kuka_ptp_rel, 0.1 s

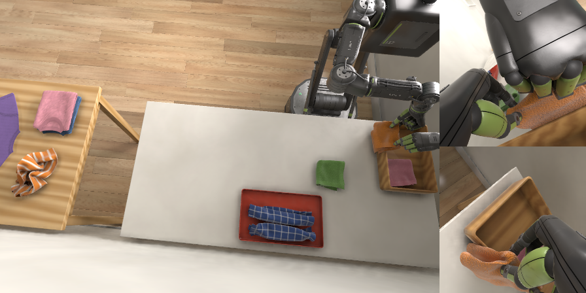R joints 85 17 -79 100 79 -82 -22, 445 20 142, 30 -32 -90, -10 92 -37, 2, tips 15 32 125, 17 52 125, 6 45 63, -10 43 56, -22 42 51. L joints 62 31 -52 83 103 -64 -48, 527 29 140, 4 -37 -93, -9 92 -37, 0, tips 15 -43 123, 16 -61 125, 7 -45 63, -10 -43 56, -22 -41 51. Torso joints 371. Base. Camera 926 -699 1125, -29 -3 -96, -12 99 0

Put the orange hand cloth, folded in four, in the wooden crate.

R: PTP_REL {A1 -0.52, A2 -1.20, A3 -0.39, A4 -0.90, A5 -0.71, A6 0.54, A7 0.35}
R: GRIP(0.0)
L: PTP_REL {A1 -0.66, A2 0.82, A3 0.36, A4 -0.05, A5 0.36, A6 -0.37, A7 -0.99}
